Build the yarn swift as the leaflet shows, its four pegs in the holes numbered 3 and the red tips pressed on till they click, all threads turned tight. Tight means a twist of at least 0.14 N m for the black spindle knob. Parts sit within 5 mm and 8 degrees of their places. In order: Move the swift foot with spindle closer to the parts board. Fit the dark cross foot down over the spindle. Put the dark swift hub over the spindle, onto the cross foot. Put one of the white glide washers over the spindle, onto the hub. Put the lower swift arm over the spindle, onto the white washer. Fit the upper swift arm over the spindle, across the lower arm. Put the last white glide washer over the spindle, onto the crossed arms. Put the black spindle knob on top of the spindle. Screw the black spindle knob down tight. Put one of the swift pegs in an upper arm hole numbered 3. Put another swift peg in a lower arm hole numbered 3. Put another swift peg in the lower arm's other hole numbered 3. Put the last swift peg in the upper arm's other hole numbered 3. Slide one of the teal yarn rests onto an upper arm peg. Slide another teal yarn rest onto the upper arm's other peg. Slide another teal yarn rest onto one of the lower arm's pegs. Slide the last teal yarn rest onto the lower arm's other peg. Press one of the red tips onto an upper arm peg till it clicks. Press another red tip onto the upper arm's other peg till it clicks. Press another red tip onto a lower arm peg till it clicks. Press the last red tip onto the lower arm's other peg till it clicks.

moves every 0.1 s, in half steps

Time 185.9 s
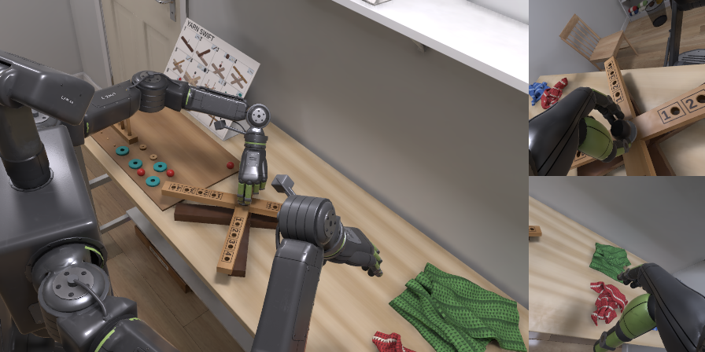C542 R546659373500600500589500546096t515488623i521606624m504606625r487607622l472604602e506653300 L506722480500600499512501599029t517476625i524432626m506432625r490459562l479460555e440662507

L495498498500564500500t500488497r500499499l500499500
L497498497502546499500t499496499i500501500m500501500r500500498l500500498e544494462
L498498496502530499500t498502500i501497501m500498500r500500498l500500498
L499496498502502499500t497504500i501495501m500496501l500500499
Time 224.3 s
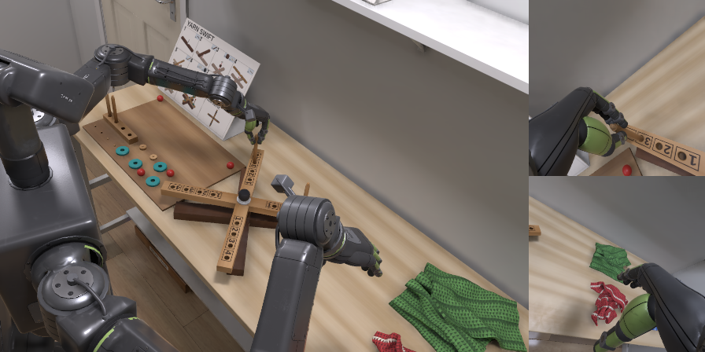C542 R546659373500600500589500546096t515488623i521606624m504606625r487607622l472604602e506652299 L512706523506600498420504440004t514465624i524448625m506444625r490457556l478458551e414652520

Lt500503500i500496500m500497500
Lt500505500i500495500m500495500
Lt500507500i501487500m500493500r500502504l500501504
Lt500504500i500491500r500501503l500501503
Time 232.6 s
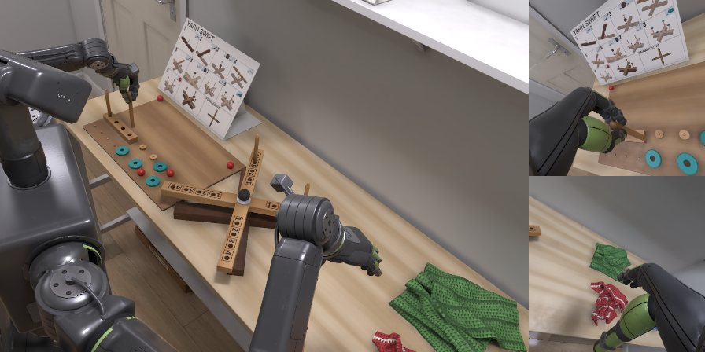C542 R545659373500600500589500546096t515488623i521606624m504606625r487607622l472604602e506652300 L415697548501600500466500406002t516461624i524443625m506443625r490458556l478459552e335657499

L570482417498522501500
L573484420499522498500
L574490422500524500500
L574492422500526500500
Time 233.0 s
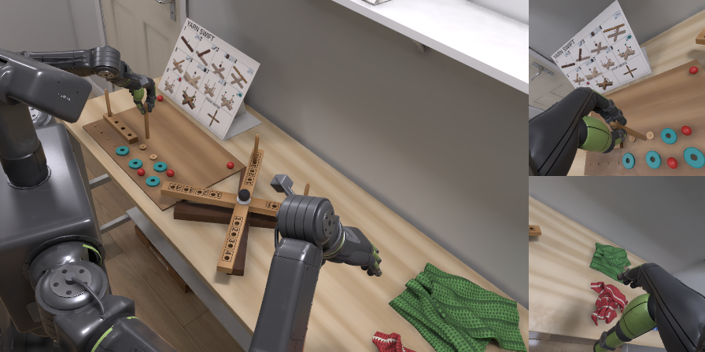C542 R545659373500600500589500546096t515488623i521606624m504606625r487607622l472604602e506652299 L431695531501600500450500413002t516461624i524443625m506443625r490458556l478459552e342655506

L577494423497524499500
L578496422497522499500
L577498423500522500500
L576498421500522500500
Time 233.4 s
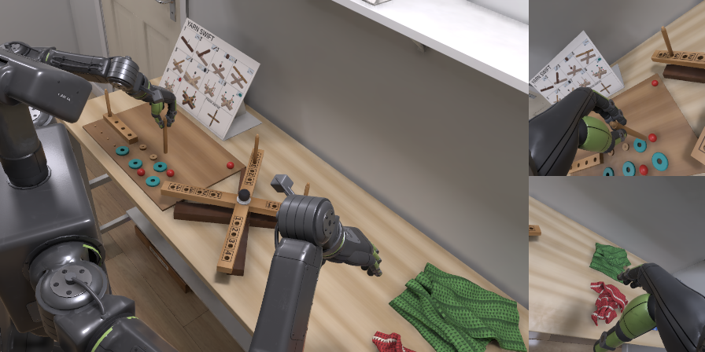C542 R546659373500600500589500546096t515488623i521606624m504606625r487607622l472604602e506652299 L447694514500600499436500423002t516461624i524443625m506443625r490458556l478459552e357652515

L573498420500522500500
L571498416499522498500
L566498414499522498500e605486522
L563498411500522500500e609484516
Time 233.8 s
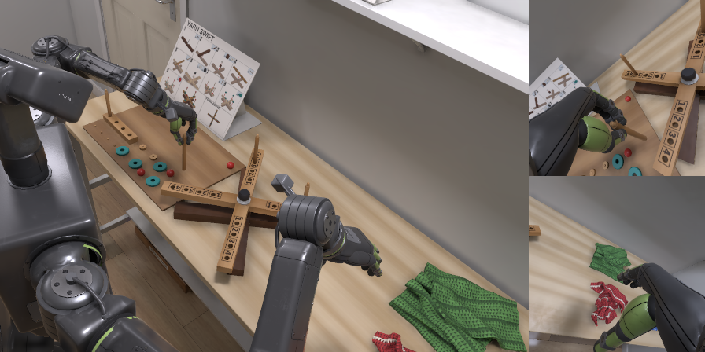C542 R546659373500600500589500546096t515488623i521606624m504606625r487607622l472604602e506652299 L462694497500600499424499435002t516461624i524443625m506443625r490458556l478459552e379650522

L561498408500522500500e613480507
L556502408500524500500
L554500407499522498500
L551504406497520499500t501490497i498507498r500499499l500499499
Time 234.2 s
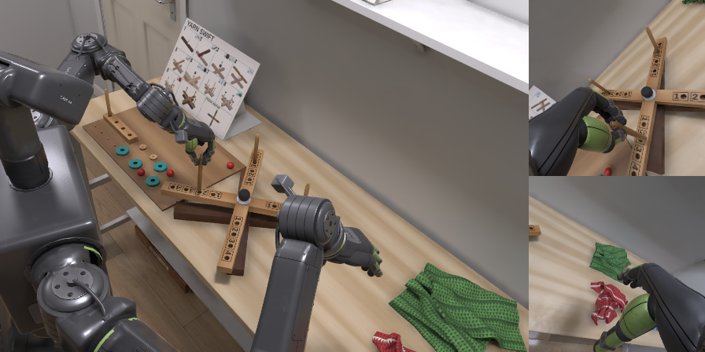C542 R546659373500600500589500546096t515488623i521606624m504606625r487607622l472604602e506653300 L474694480499600500415499447002t516461624i524443625m506443625r490458556l478459552e404647522

L550506404497520499500
L550506404500520500500
L548508405500522500500e603496456
L547510406499524498500e591496453
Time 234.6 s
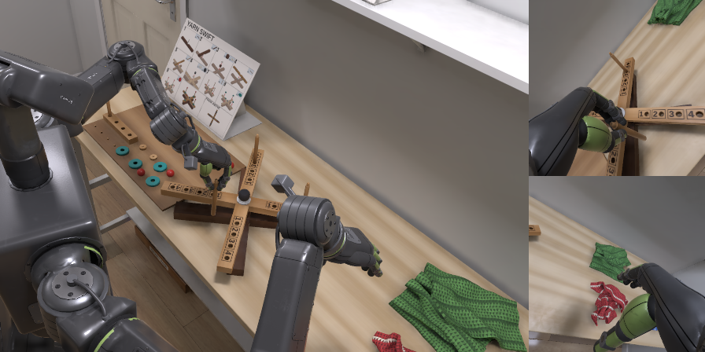C542 R546659373500600500589500546096t515488623i521606624m504606625r487607622l472604602e506653300 L486696457498600500407498462003t515461624i523443626m506444625r490457555l478458551e428646515

L545510415499522498500
L541508428500518500500
L533504447497514499500
L522504466497510499500
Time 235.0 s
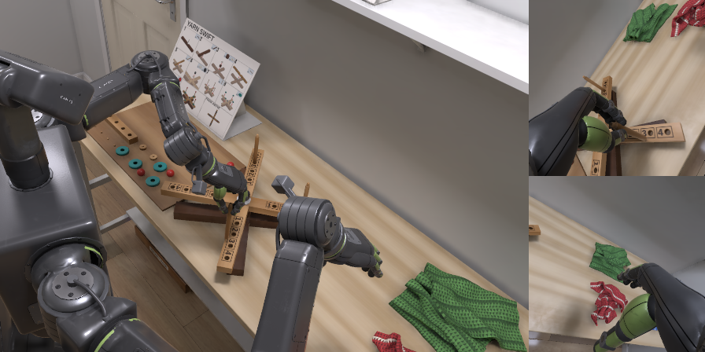C542 R546659372500600500589500546096t515488623i521606624m504606625r487607622l472604602e506653299 L496698441498600500403498476003t516461624i523443626m506444625r490457555l478458551e442647506

L508500485
hold
hold
hold
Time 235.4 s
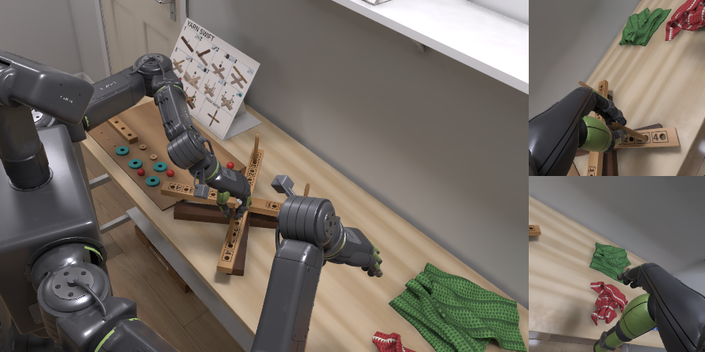C542 R546659373500600500589500546096t515488623i521606624m504606625r487607622l472604602e506653300 L497699439499600499403498478003t516461624i523443626m506444625r490457555l478458551e444647504

hold
hold
L497500503
L494500505
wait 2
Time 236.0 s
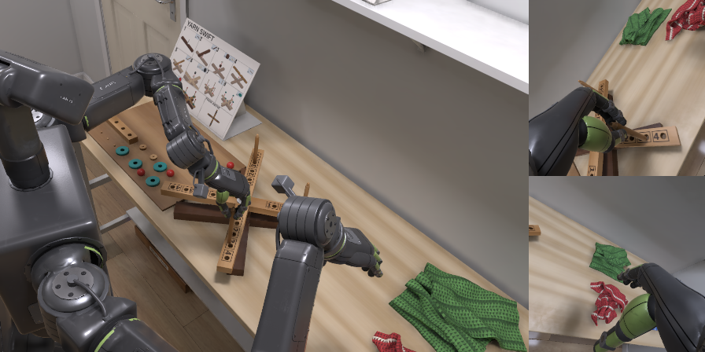C542 R546659372500600500589500546096t515488623i521606624m504606625r487607622l472604602e506653299 L497699440499600499403499477003t516461624i523443626m506444625r490457555l478458551e443647505

hold
hold
L497502499501500497500
L499506498499500494500
L497508499
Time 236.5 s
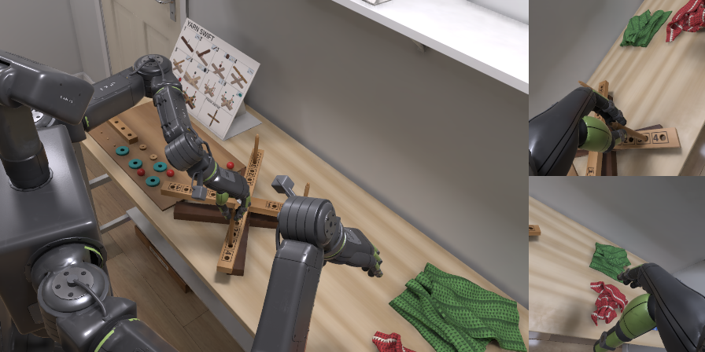C542 R546659372500600500589500546096t515488623i521606624m504606625r487607622l472604602e506653299 L497700439501600499403501478003t516461624i523443626m506444625r490457555l478458551e443648505

L496510502
L498510501
L498510501
L498510501
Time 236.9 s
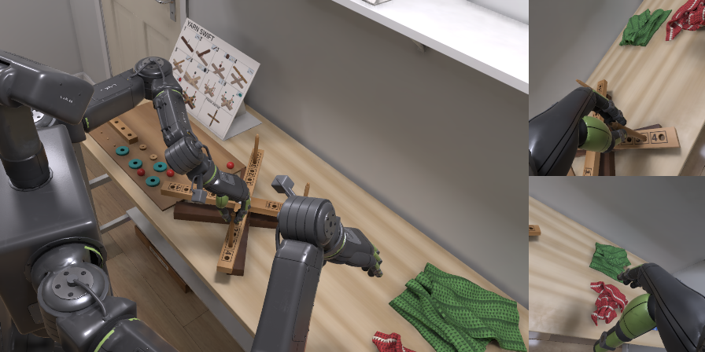C542 R546659372500600500589500546096t515488623i521606624m504606625r487607622l472604602e506653299 L497703439501600499403501478003t516461624i523443626m506444625r490457555l478458551e443650505

L496510502
L496510502
L496510502
L498508501
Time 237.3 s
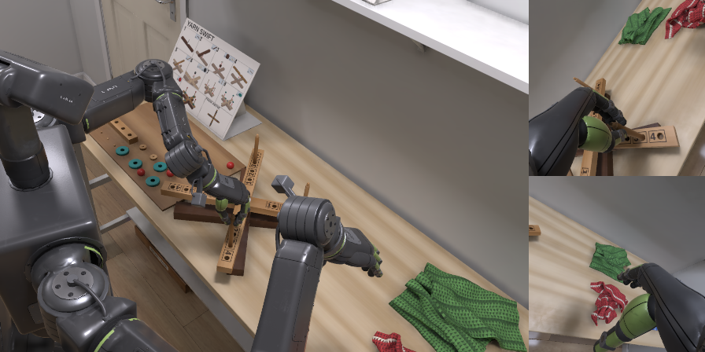C542 R546659372500600500589500546096t515488623i521606624m504606625r487607622l472604602e506653299 L497705439501600499403501478003t516461624i523443626m506444625r490457555l478458551e443652505

L498508501
L497508499
hold
hold
L496498502t500490497m500505498
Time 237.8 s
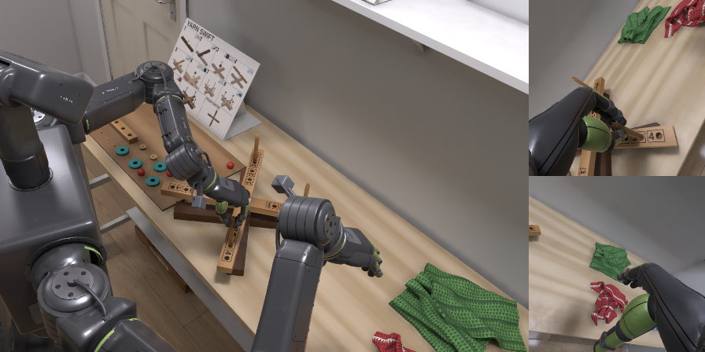C542 R546659372500600500589500546096t515488623i521606624m504606625r487607622l472604602e506653299 L497707439501600499403501478003t516461624i523443626m506444625r490457555l478458551e443653505

Lt500496499i500503499m500502499
Lt500501500i500499500m500499500
Lt500503500i500497500m500497500
Lt500504500i500495500m500495500
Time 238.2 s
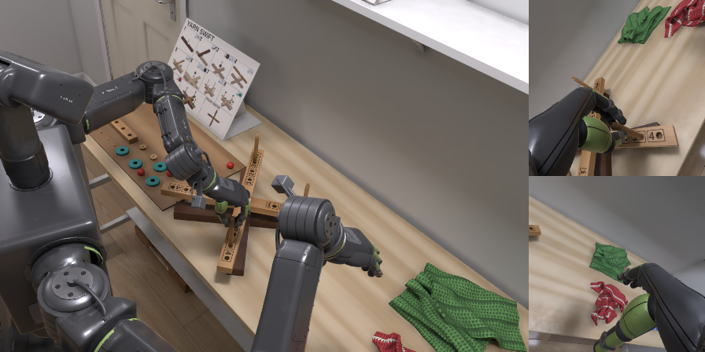C542 R546659372500600500589500546096t515488623i521606624m504606625r487607622l472604602e506653299 L497707439501600499403501478007t515464625i524441626m506442625r490457555l478458551e443653505

Lt500508500i500493500m500493500r500502502l500501501
Lt500506500i500496500r500502506l501502505
Lm500498500r500501505l500502504
Lm500499500r500498505l501502506
